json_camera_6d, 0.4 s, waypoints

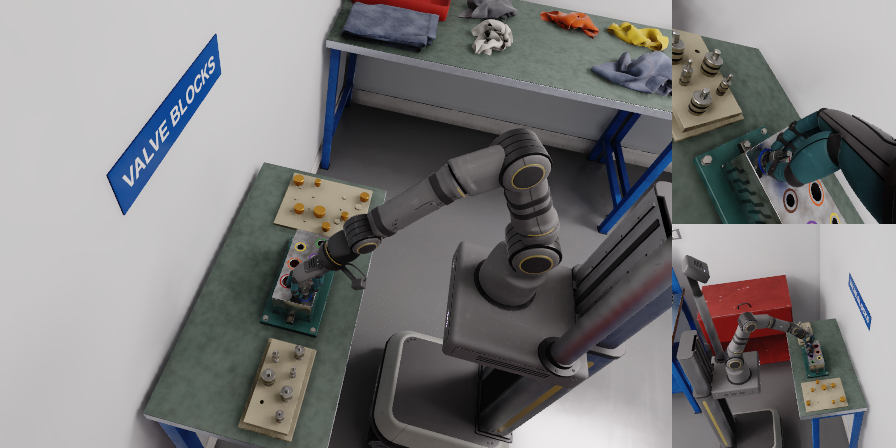R -68 149 1040, -8 61 78, -99 4 -14, 12, tips 13 27 104, 20 51 105, 5 52 105. Base. Camera 1018, 9 -61 -78
{"arm": {"position": [-0.068, 0.149, 1.040], "rotation": [0.120, 0.788, -0.604, -0.989, 0.044, -0.139], "gripper": 0.012, "thumb": [0.013, 0.027, 0.104], "index": [0.020, 0.051, 0.105], "middle": [0.005, 0.052, 0.105]}, "base": [0.000, 0.000, 0.000]}

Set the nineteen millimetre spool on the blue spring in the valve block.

{"arm": {"position": [-0.068, 0.150, 1.042], "rotation": [0.120, 0.788, -0.604, -0.989, 0.045, -0.139], "gripper": 0.016, "thumb": [0.013, 0.025, 0.105], "index": [0.020, 0.054, 0.105], "middle": [0.005, 0.055, 0.105]}, "base": [0.000, 0.000, 0.001]}
